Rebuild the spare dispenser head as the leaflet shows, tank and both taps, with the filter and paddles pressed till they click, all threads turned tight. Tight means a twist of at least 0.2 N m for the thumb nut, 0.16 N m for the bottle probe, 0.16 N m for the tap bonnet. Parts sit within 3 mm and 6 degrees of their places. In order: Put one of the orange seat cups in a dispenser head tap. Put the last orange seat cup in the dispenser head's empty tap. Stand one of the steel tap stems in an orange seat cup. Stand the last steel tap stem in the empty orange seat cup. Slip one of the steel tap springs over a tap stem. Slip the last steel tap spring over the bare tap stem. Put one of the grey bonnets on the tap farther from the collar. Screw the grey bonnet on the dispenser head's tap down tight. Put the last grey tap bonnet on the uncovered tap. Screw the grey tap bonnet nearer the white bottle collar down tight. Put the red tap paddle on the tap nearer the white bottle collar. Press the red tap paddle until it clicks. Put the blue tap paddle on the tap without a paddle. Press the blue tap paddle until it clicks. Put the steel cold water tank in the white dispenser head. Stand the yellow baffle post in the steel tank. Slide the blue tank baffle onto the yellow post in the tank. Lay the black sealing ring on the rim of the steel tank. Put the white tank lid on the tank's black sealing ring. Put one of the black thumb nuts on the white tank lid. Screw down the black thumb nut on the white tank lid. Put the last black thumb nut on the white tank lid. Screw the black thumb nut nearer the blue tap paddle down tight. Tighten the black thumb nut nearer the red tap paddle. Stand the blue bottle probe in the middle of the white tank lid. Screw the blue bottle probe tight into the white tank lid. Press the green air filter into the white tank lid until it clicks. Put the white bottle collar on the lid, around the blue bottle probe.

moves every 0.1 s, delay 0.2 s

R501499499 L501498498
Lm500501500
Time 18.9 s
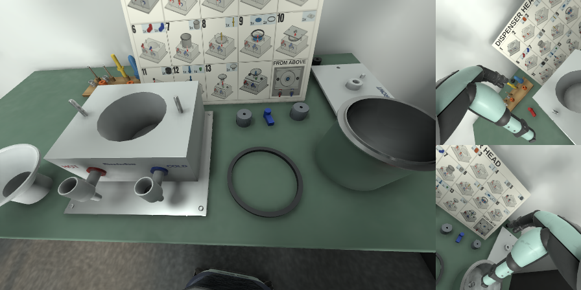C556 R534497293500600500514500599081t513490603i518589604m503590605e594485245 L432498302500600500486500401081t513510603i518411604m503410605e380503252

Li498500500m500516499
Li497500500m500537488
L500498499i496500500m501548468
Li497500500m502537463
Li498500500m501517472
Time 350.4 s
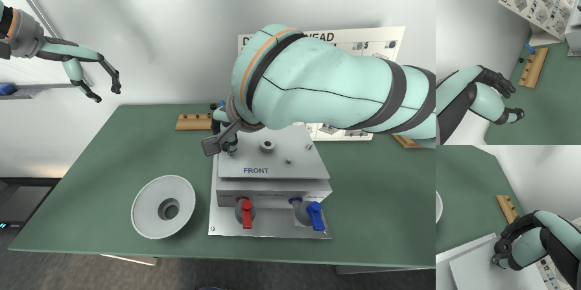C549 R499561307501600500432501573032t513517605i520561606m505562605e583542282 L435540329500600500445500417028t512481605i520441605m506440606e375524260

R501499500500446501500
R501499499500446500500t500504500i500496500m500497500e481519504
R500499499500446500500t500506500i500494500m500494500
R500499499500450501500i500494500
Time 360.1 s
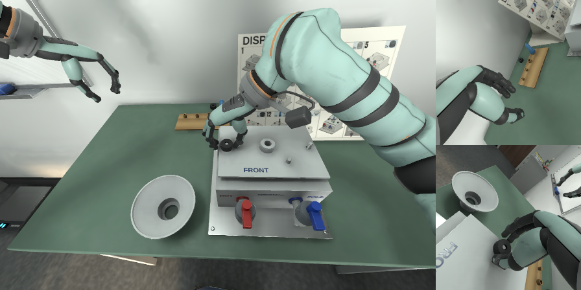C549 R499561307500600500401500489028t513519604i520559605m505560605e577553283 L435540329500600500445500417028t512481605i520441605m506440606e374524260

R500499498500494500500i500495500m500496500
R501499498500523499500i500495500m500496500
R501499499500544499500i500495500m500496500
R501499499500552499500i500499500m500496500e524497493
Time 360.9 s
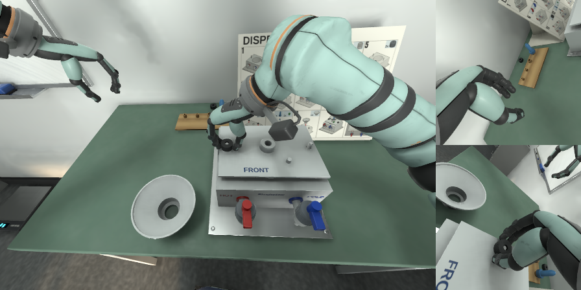C549 R499562307501600500416501554022t513519604i520552606m506554605e584548281 L435540329500600500445500417028t512481605i520441605m506440606e375524260

R502498499501554500500e484452502
R501497498501554500500m499492497
R501497498501554500500
R501497498501554500500t503511497i498493498m500491497
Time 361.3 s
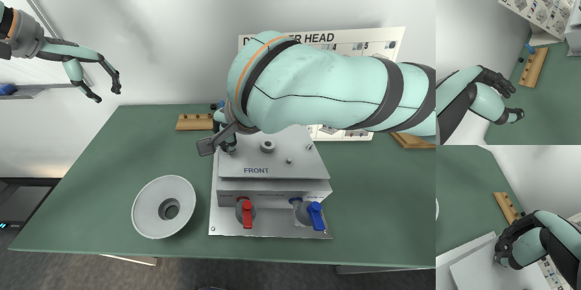C549 R499562308501600499482501598018t511522604i521551605m505555605e578526281 L435540329500600500445500417028t512481605i520441605m506440606e375524260

R501497498501550499500
R502497497501531499500e470474492
R501497497501512500500
Rt502510498i498490497
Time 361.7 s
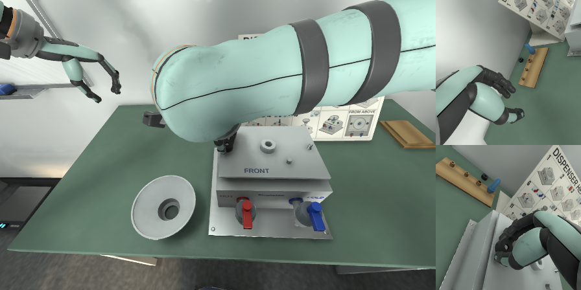C549 R500561308500600500548500588018t512523604i520552606m505555606e562505277 L435540329500600500445500417028t512481605i520441605m506440606e375524260

R501497497
Rt501508498i499493498m500493497
Rt500503499i500498499m500498499
R500497497500498500500t500499500i500501500m500501500
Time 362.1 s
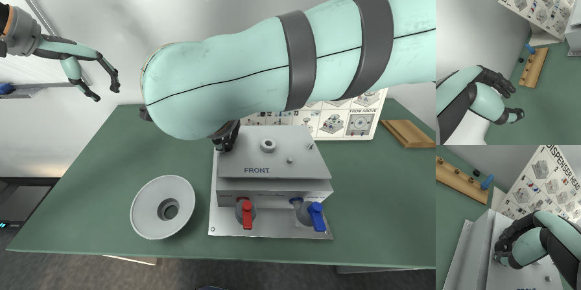C549 R499561307500600500549500587019t513522604i520552606m505555606e561505276 L435540328500600500445500417028t512481605i520441605m506440606e375524260

R500498497500479500500i500501500m500501500
R501498498500457500500t500498500i499501500m500501500
R502499499500447500500t500497500i499501500m500501500e544564514
R502499499500446501500t500495500i499505499m500504499
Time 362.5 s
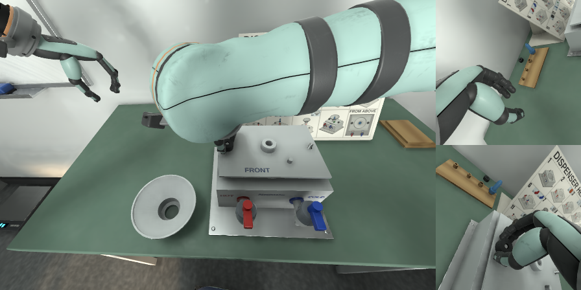C549 R499561307501600499518501598023t513522604i521555606m506559606e570513280 L435540329500600500445501417028t512481605i520441605m506440606e375524260

R501499499500446501500t500497500i500507499
R501499499501445500500i500505499m500502499
R501499500501445501500
R501499500500446501500e500544499
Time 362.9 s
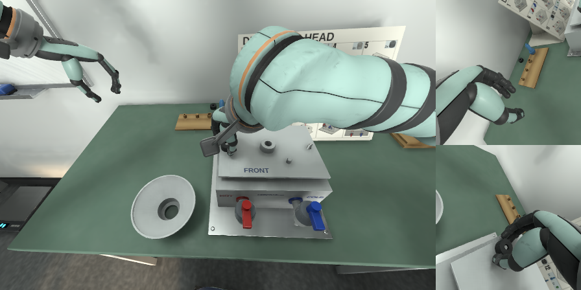C549 R499561307501600500440501580031t512518604i520561605m506562605e583540282 L435540329500600500445500417028t512481605i520441605m506440606e374524260

R502499500500446501500
R501499499500446501500t500502500i500498500m500497500
R500499499500446500500t500504500i500496500m500495500e475509508
R500499499500450500500
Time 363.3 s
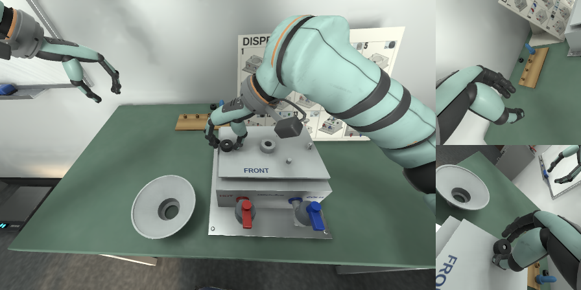C549 R499562308500600500400500509031t512518604i520561605m505561605e580553282 L435540329500600500445500417028t512481605i520441605m506440606e374524260

R500498499500470501500t500500501i500496500m500495500
R501498499501495500500t500498500i500496500m500495500
R501499498501522499500t500499500m500495500
R501499498500544499500i500496500m500495500e522504493
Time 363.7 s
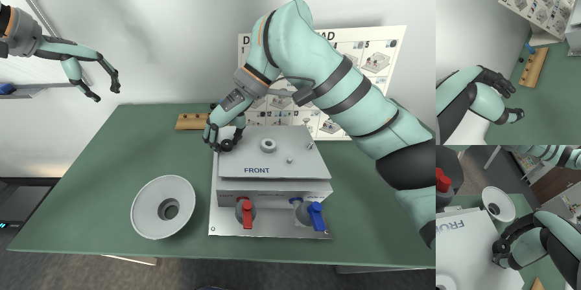C549 R499561307499600500406499465025t513518605i520556605m505555605e574553284 L435540329500600500445500417028t512481605i520441605m506440606e375524260

R502498499500552499500i500496500m500499500
R502498499501554500500i500496500m500500499e520488494
R501499499501554500500t500503500i500501500m500497499
R501499499501554500500t500508499i499498499m499494498
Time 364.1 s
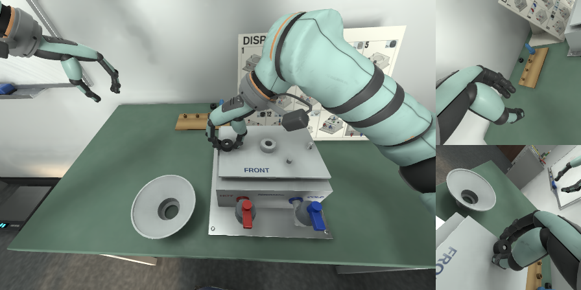C549 R499561307501600500411501546023t513518604i520552605m506555606e583550281 L435540329500600500445500417028t512481605i520441605m506440606e375524260

R501498499501554500500t501513497i499496498m499491497e494459501
R501498499501554500500t501513497m499491497
R502498499501554500500t501512497i499494498m500489496
R502498498501554500500
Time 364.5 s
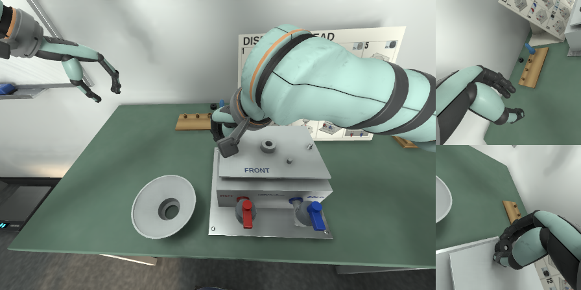C549 R499562308501600499463501593019t513522604i520552604m505554606e581532282 L435540329500600500445500417028t512481605i520441605m506440606e375524260

R501498498501554500500m500490497
R501498497501550500500t500508498i499496499m499492498e454453489
R502497497501532499500t501503500i500499500m499497500
R501498497501509499500t500499500i500501500m499500500
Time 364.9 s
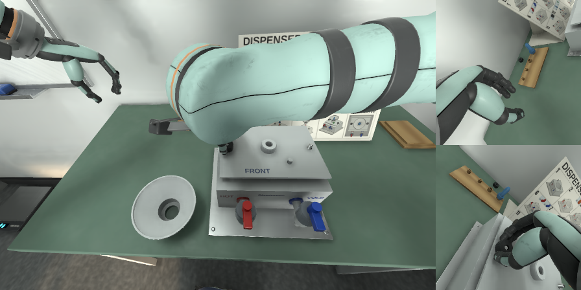C549 R499562308500600499540501592018t512523604i520552605m506555606e564508278 L435540329500600500445500417028t512481605i520441605m506440606e375524260

R501498497500481500500t500498500m500501500
R502499497499458500500t500497500i500501500m500501499e539546514
R502499498500448501500t500497500i500501500m500501499
R501499499500446501500t500497500i500502499m500502499
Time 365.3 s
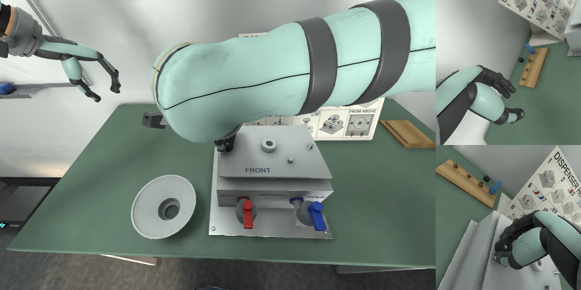C549 R499561307501600499518501598023t513521604i520556605m506558607e570514280 L435539329500600500445501417028t512481605i520441605m506440606e375524260

R500499499501445501500t500499500
R501499499501445501500e521561499
R502499499501446501500t500499500i500503500m500503499
R501499500500446501500i500503501m500502500
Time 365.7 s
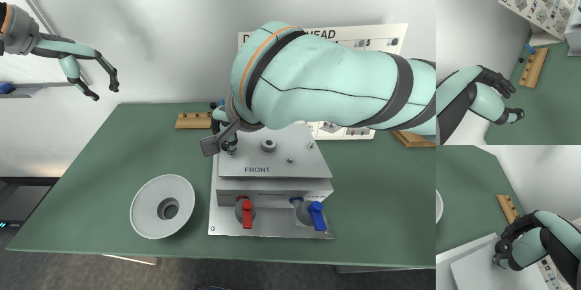C549 R499561307501600500440501580027t512519604i520557604m506560606e584539281 L435539329500600500445501417028t512481605i520441605m506440606e375524260

R501499500500446500500i500503501e489531502
R501499500500446500500t500502500i500500501m500497500
R500499499500446501500t500504500i500496500m500495499
R500499499500450501500i500495500m500494500
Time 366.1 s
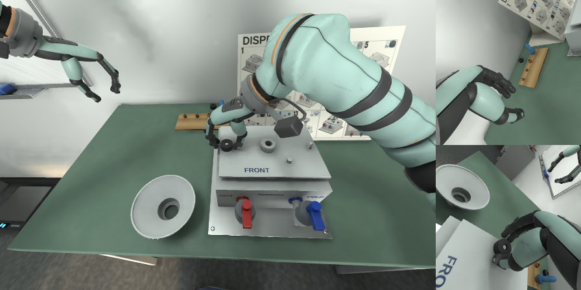C549 R499561308501600500400501510030t512518604i520560605m506561606e580553282 L435540329500600500445500417028t512481605i520441605m506440606e374524260

R501498499501470501500t500499500i500495500m500495500
R501498499501494500500t500499500i500495500m500496500e494502502
R501499498500522499500i500495500m500495500
R501499498500544499500i500494500m500495500
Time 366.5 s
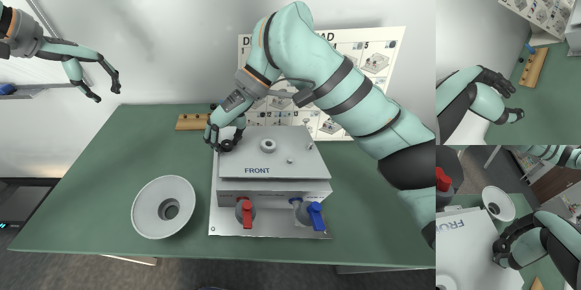C549 R499561307499600500406499465023t513519604i520555605m506555605e574553284 L435540329500600500445500417028t512481605i520441605m506440606e375524260

R501498499501552499500t500501500i500499500m500499500e524496492
R501499499501554500500t500506499i499498499m500498498
R501499499500554500500t501511498i499496498m499495497e513478496
R502498499500554500500t501514497i499494498m499493497
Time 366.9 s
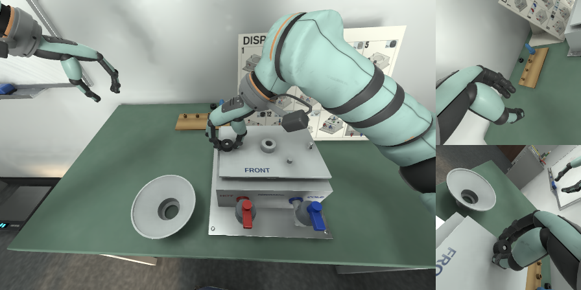C549 R499562307501600500407501536022t513519604i520552606m506554606e583550282 L435540329500600500445501417028t512481605i520441605m506440606e375524260

R501498499501554500500i499494498
R501498499501554500500i499493498m500491497e484453502
R502498499501554500500
R502498498501554500500
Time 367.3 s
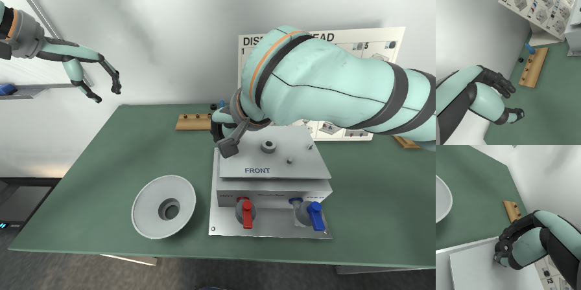C549 R499562308501600499462501593018t512522604i520551605m505554605e581532282 L435540329500600500445500417028t512481605i520441605m506440606e375524260

R501498498501554499500m499492497
R501498497501550499500
R502497497502532500500e470474492
R502497497501512500500
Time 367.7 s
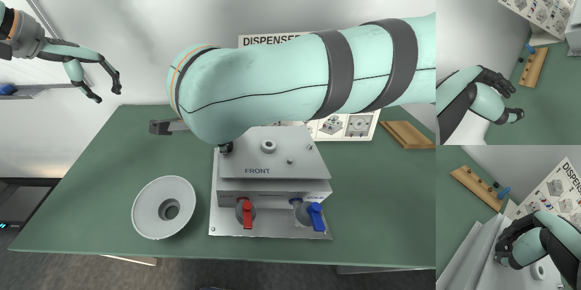C549 R499562308500600499539501592018t512523604i521551605m505555605e564508278 L435540329500600500445500417028t512481605i520441605m506440606e375524260

Rm500489496
hold
R501498498
hold
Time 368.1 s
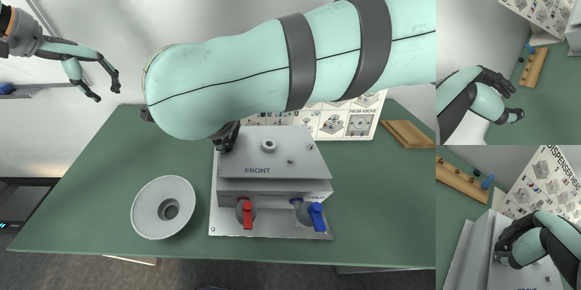C549 R499561307500600500549500587018t513523604i521552605m506555606e561505277 L435540329500600500445500417028t512481605i520441605m506440606e375524260

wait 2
Rt501508498i498494498m499491497
Rt500504499i499497499m500496499
Rt500499500i500501500m500501500
Rt500499500
Rt500498500i500502500m500502500
Rt500498500i500502500m500502500
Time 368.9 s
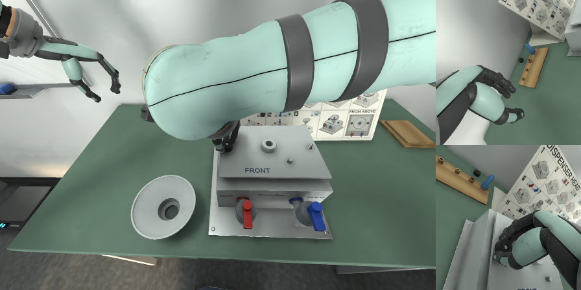C549 R499562308500600500549500587021t513522604i521553606m506556606e561505277 L435540329500600500445500417028t512481605i520441605m506440606e375524260

Rt500495500i500504499m500504499
Rt500497500i500508499m500505499
Ri499506499
Ri499504500m500501500
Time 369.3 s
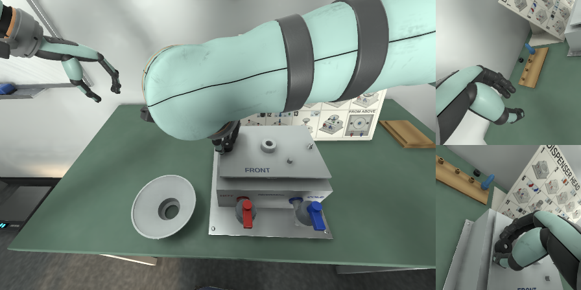C549 R499562308500600500549500587028t513518604i521558605m506560605e561505277 L435540329500600500445500417028t512481605i520441605m506440606e375524260

R501498499 L501498499t500501500i500499500m500499500
R501490498 L506498505t500505500i500494500m500495500
R502479498i500499500 L513499513500499500500
R510471499500495500500 L522501521500497500500
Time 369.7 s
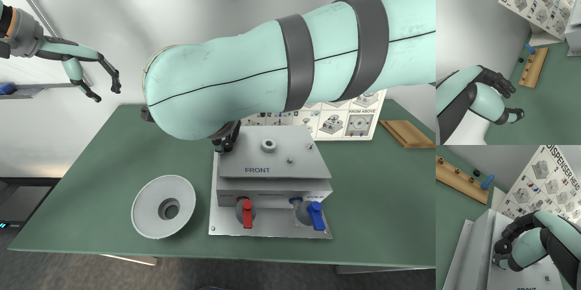C549 R500560308500600500549500587031t513518604i520562605m506561605e561504277 L436540330500600500445500417030t512482605i520439605m506439606e375525262

R520468498500489500500 L528502528500495500500
R533471498500485500500e544507494 L533503533501493500500
R544476498500484500500e553515492 L536505535501493500500
R550482498500485500500e557519487 L536508536501493501500
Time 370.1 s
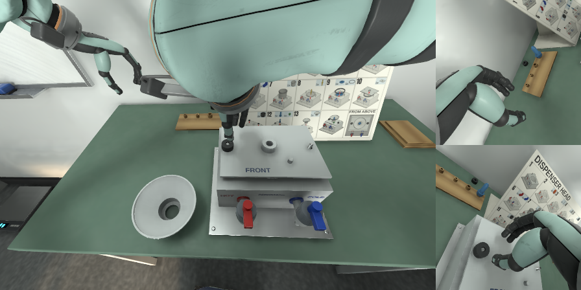C549 R508548307500600500536500593031t513517604i520561605m506561605e574502273 L447542342501600499451500413038t512486605i520435605m506435606e385528278

R552486498500486500500e555524484 L535510536501493500500
R553489498500488500500e552525479 L534511535502493500500
R553492497500489499500e549526475 L533513535502493500500
R553495497499488499500e545528472 L533516534501493500500
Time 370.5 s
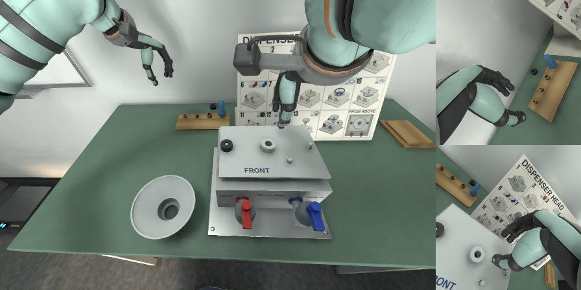C549 R530541307500600501515499599031t513517604i520561605m506561605e598511265 L462546359500600499460499408038t512486605i520435605m506435606e401531292

R553495498499489500500 L533519534501493500500
R553496498500489500500 L531523533502493500500
R553496498500489499500 L529525531502493500500
R553498498500489499500 L527530528502493500500
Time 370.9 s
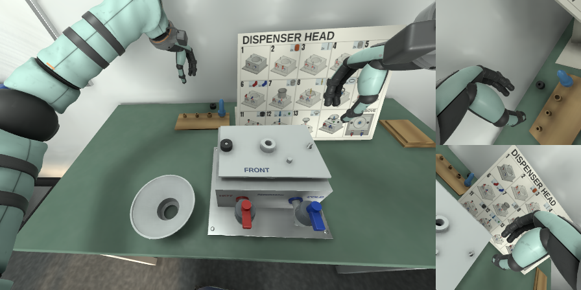C549 R553540306500600500497500600031t513517604i520561605m506561605e616521249 L476555374500600499470499405038t512486605i520435605m506435606e420534301

R552498498500488500500 L524535525502492500500
R549498498500488499500 L518537520501492500500
R544499498500489499500 L512538514501493500500
R535499498500492499500 L506533507502495500500
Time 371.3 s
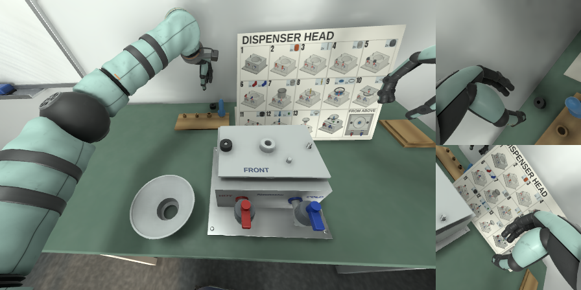C549 R576539306500600501479499598031t513517604i520561605m506561605e625526231 L486570386500600498481498402038t512486605i520435605m506435606e438540304

R525498499500496499500 L501524502
R513498499 L499514500
hold
R500498499500500500500
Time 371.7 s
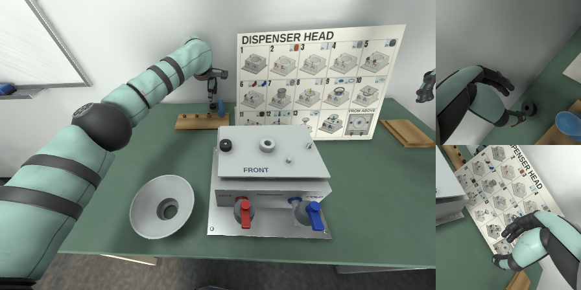C549 R588539306500600501472500596031t513517604i520561605m506561605e627525224 L488581389499600500485500401038t512486605i520435605m506435606e442545304

hold
Lm499499500
hold
Lm499499499
R498499499
R497499499 L497498498
hold
